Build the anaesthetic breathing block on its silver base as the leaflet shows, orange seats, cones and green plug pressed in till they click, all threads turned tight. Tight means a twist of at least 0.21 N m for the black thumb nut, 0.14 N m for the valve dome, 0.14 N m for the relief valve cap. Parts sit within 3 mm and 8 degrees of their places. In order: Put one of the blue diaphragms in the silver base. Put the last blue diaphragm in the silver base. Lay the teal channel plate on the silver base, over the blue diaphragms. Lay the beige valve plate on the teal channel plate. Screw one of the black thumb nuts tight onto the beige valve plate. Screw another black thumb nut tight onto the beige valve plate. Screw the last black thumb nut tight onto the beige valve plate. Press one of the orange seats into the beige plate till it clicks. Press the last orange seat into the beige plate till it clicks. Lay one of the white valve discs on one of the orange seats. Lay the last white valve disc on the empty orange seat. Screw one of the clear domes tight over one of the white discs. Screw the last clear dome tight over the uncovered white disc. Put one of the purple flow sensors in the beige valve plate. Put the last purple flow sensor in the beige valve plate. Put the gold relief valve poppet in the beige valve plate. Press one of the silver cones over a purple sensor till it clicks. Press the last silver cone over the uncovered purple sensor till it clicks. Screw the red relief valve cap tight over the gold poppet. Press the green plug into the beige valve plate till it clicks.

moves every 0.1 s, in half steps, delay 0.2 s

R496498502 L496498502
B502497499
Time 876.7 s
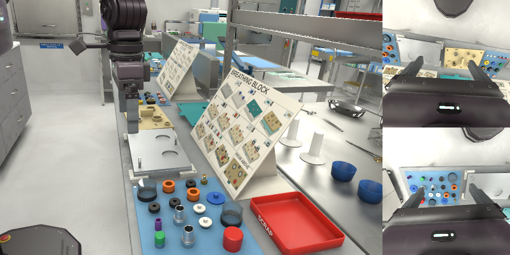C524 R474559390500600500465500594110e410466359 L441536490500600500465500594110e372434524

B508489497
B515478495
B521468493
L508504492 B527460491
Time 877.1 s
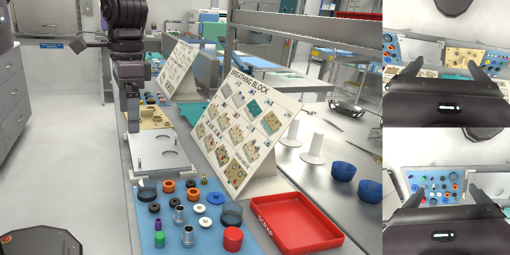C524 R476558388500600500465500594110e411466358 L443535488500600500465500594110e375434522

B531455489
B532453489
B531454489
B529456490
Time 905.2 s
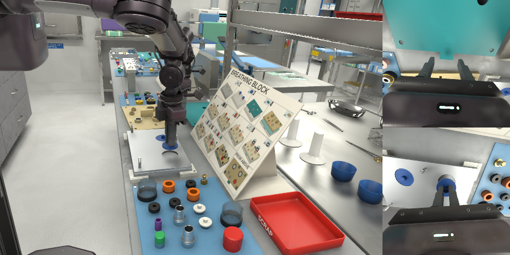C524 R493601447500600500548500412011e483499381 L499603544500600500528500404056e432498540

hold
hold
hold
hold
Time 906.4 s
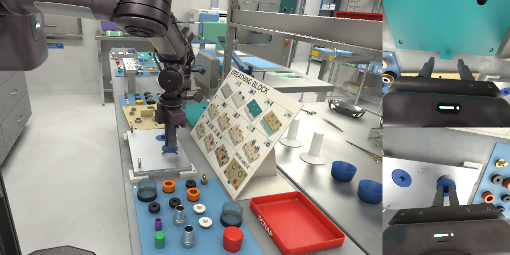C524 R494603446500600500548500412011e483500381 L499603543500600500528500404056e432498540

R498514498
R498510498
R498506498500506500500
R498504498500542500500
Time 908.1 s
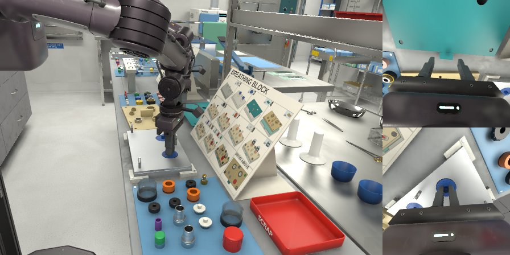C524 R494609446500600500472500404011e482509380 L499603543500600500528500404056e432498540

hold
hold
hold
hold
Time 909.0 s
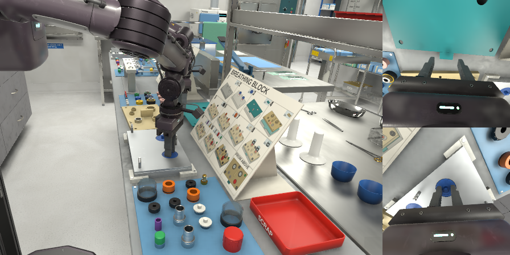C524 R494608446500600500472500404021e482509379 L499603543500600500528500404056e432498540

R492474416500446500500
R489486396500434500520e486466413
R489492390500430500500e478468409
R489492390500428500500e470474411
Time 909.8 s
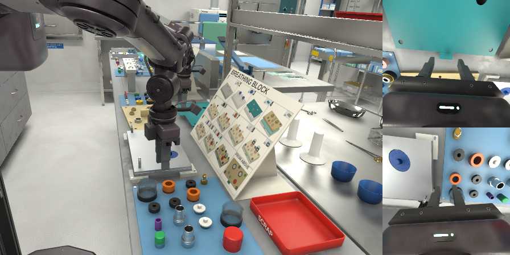C524 R491600410500600500551500414035e474496346 L499603543500600500528500404056e432498540

R493498424498448500500
R494506446500464500500
R497514472500480500500
R500516492
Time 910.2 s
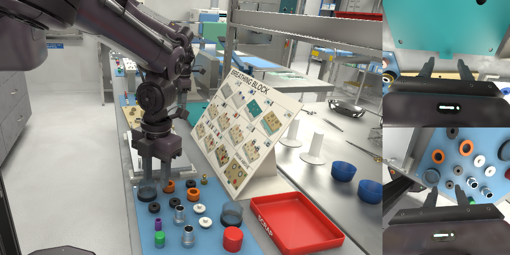C524 R489599390500600500585500447041e463494330 L499603543500600500528500404056e432498540

R498510500
hold
hold
hold
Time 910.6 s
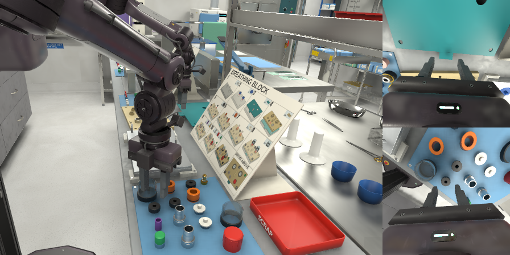C524 R489602386500600500589500455041e461495328 L499603543500600500528500404056e432498540

hold
hold
hold
R498500502
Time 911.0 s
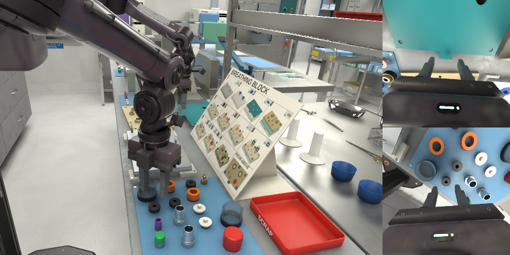C524 R489602386500600500589500455041e461495328 L499603543500600500528500404056e432498540

hold
hold
hold
L496510500
L494524500
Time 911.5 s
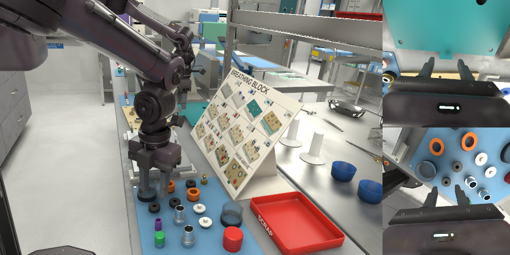C524 R489602386500600500589500455041e461495328 L499603543500600500528500404056e432498540

L494538500
L496546500
L498540498
L498524500
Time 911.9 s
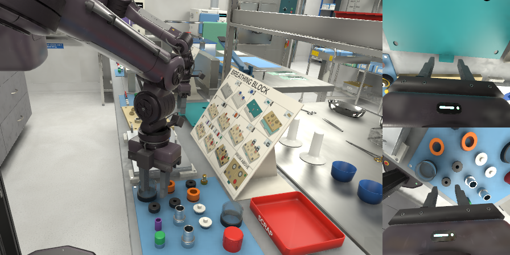C524 R489602386500600500589500455041e461495328 L499610543499600500528500404056e433501538

L496508500
hold
L498498500
L498498500500500500460
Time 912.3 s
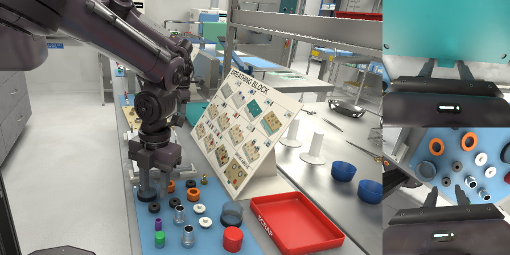C524 R489602386500600500589500455041e461495328 L499615543499600500528500404056e434506536

L496498500500500500460
L496498500500500500460
hold
L496498500500500500460
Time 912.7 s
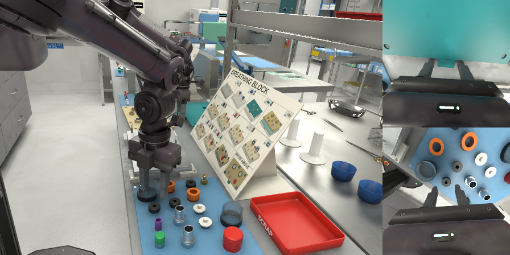C524 R489602386500600500589500455041e461495328 L499615543499600500528500404056e434506536

L496498500500500500460
hold
hold
L498484500
L498466500
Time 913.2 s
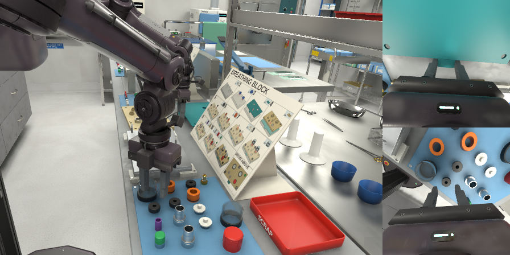C524 R489602386500600500589500455041e461495328 L499615543499600500528500404040e434506536

L498440498
R496498500 L488424497
L460434490
L425456479
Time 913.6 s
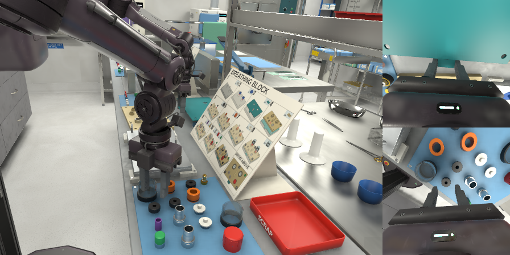C524 R489602386500600500589500455041e461495328 L499606543499600500528500404040e433501538

L403478474
L395492471e428484551
L390498465e432490541
L396498457
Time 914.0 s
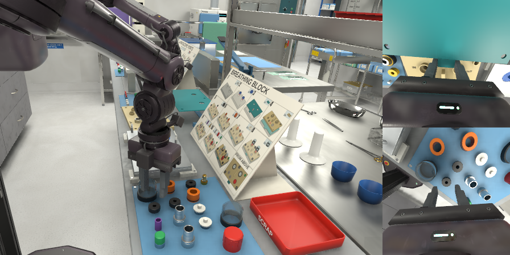C524 R489602387500600500589500455041e461495328 L482598538499600500528501404040e420493551

L415500436
L440498413
L475498397
L505498388e570504463
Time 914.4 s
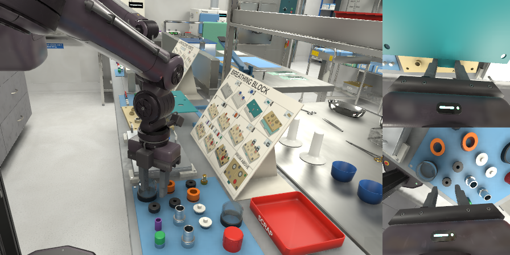C524 R488602387500600500589500455041e461495328 L461598526499600500528500404040e406492559

L517498385e582502452
L519498387
L517498389
L515498391
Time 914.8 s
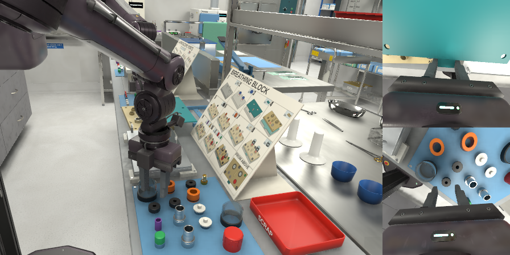C524 R489602387500600500589500455041e461495329 L462597502498600500528501404040e418493552

L517496391
L519496393e565510421
L516498401e557508421
Re504500506 L512496417e541510432
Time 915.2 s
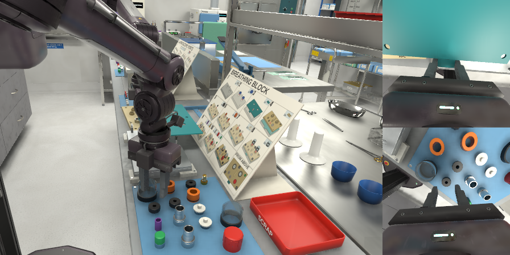C524 R489602386500600500589500455041e461494329 L466598477498600500528501404040e434496538

L508496446e526506453
L503498472
L500498492
hold
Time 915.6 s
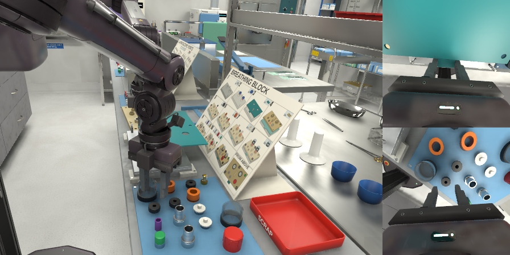C524 R489602386500600500589500455041e461495329 L469598461498600500528501404040e444498523

hold
R498498500
hold
hold
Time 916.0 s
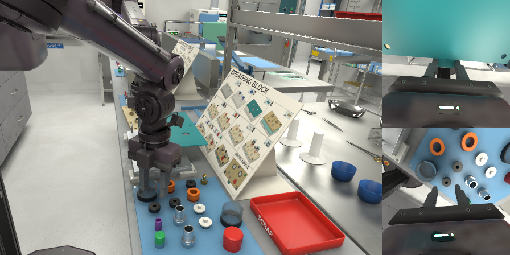C524 R489602386500600500589500455041e461495329 L469598460499600500528500404040e444498522

hold
L500498504
hold
hold
hold
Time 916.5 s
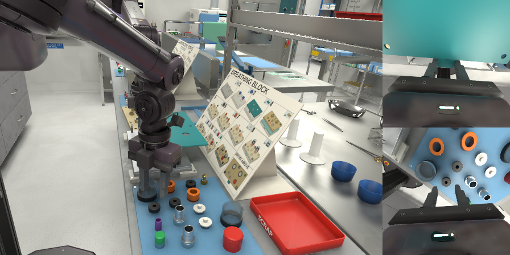C524 R489602386500600500589500455041e461495329 L470598460499600500528500404040e444498522

L484498491
L467498479
L453500468
L448502462
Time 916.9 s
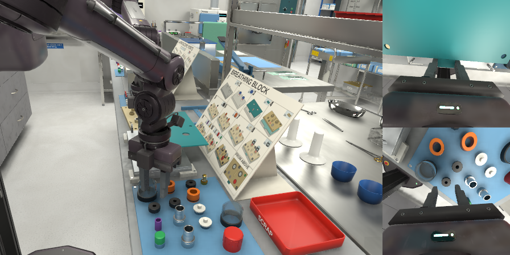C524 R489602386500600500589500455041e461495329 L469598460499600500528500404040e444498522

L459510472
L475518483
L488520495500500498500
L494516500
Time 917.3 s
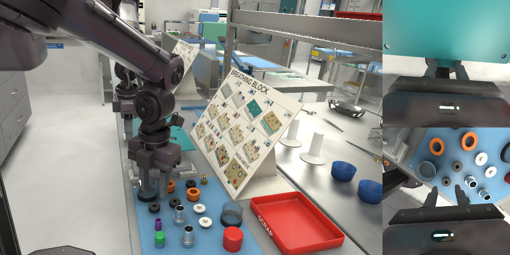C524 R489602386500600500589500455041e461495329 L459599452499600500528500404040e446501518

L498512502
L498510502
hold
hold
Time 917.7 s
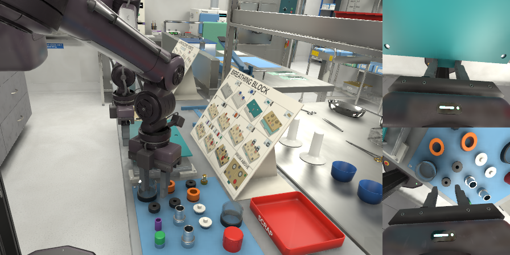C524 R489602386500600500589500455041e461495329 L458604451499600500528500404040e446504517

hold
L498506502
L498516502502500496500
L498524500
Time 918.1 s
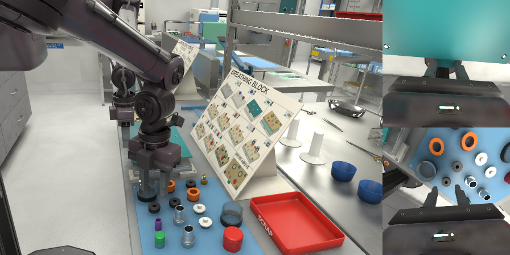C524 R489602386500600500589500455041e461495329 L458604451499600500528500404040e446504517

L498524500500500498500
L498520502
L498512502
L498504500
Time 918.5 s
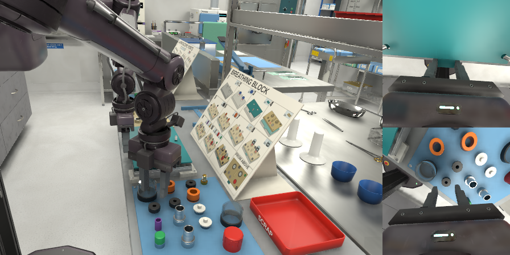C524 R489602386500600500589500455041e461495329 L458610451500600501528501404040e446507516

hold
hold
hold
L498498502500500500512
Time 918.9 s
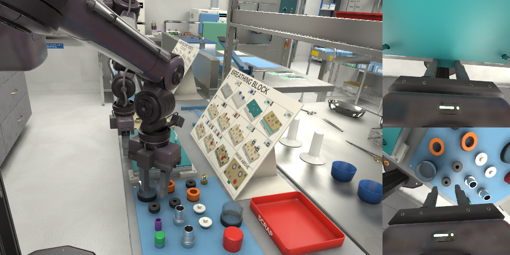C524 R489602386500600500589500455041e461495329 L458612451500600500528500404040e446508516

hold
hold
hold
hold
hold
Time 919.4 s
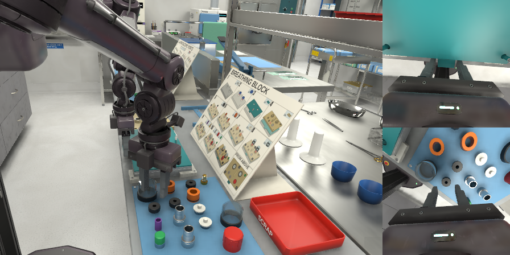C524 R489602386500600500589500455041e461495329 L458611451500600500528500404052e446508516

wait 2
L498482500
L498460504
L499436520
L498424544500498500480e486446545
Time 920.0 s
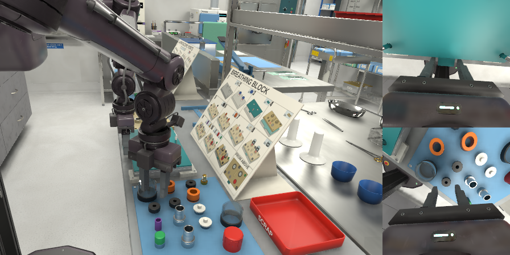C524 R489602386500600500589500455041e461495329 L458609451500600500528500404052e446508516

L501446578
L503478608500498500500
L503496622500496500500
L503498624500496500500
